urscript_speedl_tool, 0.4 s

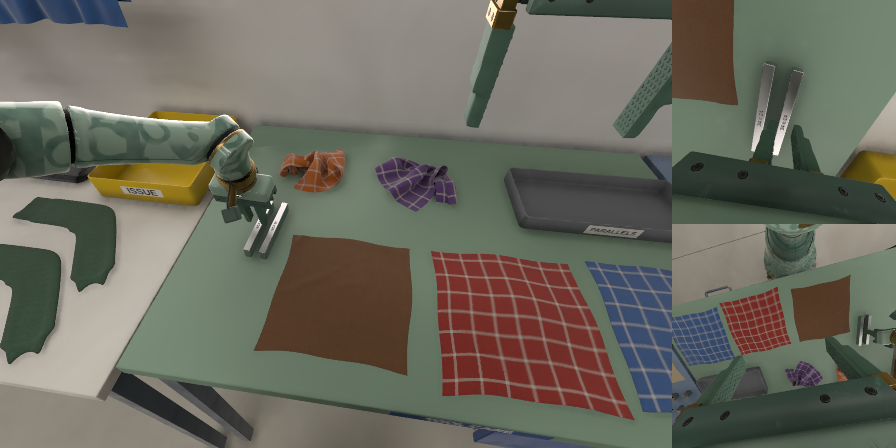R 175 131 238, 1 100 0, -99 0 14, 110. L -172 499 470, 3 98 17, -98 0 20, 22. Base. Head 8 48. Camera 1410, 0 74 67, 100 0 0

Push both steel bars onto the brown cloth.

speedl(in_tool([0.000, 0.000, 0.000, 0.00, 0.00, 0.00]), a=5) # right
rq_move(0) # right
speedl(in_tool([-0.001, -0.020, -0.001, 0.03, 0.00, 0.02]), a=5) # left
rq_move(112) # left
set_base([0.000, 0.000, 0.000])
set_head([0.00, 0.00])
